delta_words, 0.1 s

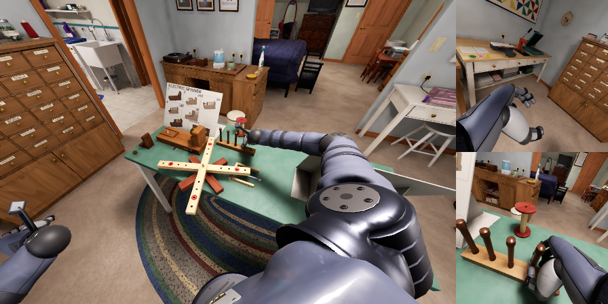R 91 611 676, -37 91 19, 44 -1 90, 2, tips 18 34 106, 19 57 108, 6 44 68, -9 40 60, -21 39 55. L -607 503 179, -48 57 66, 81 0 59, 49, tips 15 -15 124, 24 -78 126, 6 -78 125, -10 -40 66, -21 -39 59. Base. Head -36 45. Camera 662, 0 71 71, 100 0 0

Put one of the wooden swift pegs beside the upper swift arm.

R up 13 close 2t500503498i501496498m500500497r500500500l500501499 L close 1t500500500i500500500m500500500r500500500l501500500 B500500500 E501500
